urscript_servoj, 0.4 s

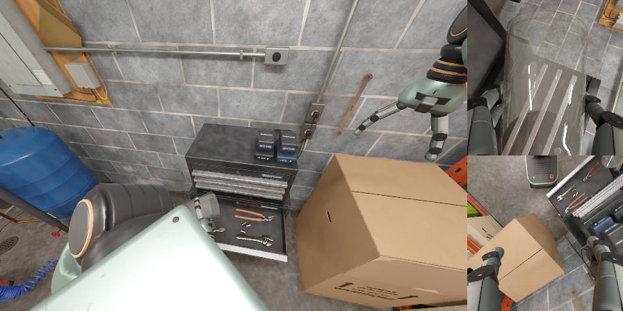R joints 105 -23 11 6 -115 -65, 622 10 1341, 0 0 -100, 0 100 0, 126, tips 0 -75 146, 12 74 147, -12 74 147. L joints -44 -4 112 -91 -57 -55, 261 423 911, 47 85 -23, -15 33 93, 106, tips 0 60 146, 12 -62 147, -12 -63 148. Torso joints 816. Camera 110 61 1583, 51 53 -68, 72 -69 0
servoj([1.8317, -0.3988, 0.1956, 0.1099, -2.0072, -1.1376]) # right
rq_move(0) # right
set_thumb([0.000, -0.075, 0.146]) # right
set_index([0.012, 0.074, 0.147]) # right
set_middle([-0.012, 0.074, 0.147]) # right
servoj([-0.7649, -0.0647, 1.9470, -1.5891, -1.0011, -0.9542]) # left
rq_move(41) # left
set_thumb([0.000, 0.060, 0.146]) # left
set_index([0.012, -0.062, 0.147]) # left
set_middle([-0.012, -0.063, 0.148]) # left
set_torso([0.816])

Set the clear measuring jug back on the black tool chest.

servoj([1.8355, -0.3986, 0.1879, 0.1112, -2.0031, -1.1381]) # right
servoj([-0.8444, -0.0757, 2.1593, -1.6007, -1.1015, -0.7930]) # left
rq_move(71) # left
set_thumb([0.000, 0.041, 0.148]) # left
set_index([0.012, -0.042, 0.149]) # left
set_middle([-0.012, -0.051, 0.150]) # left
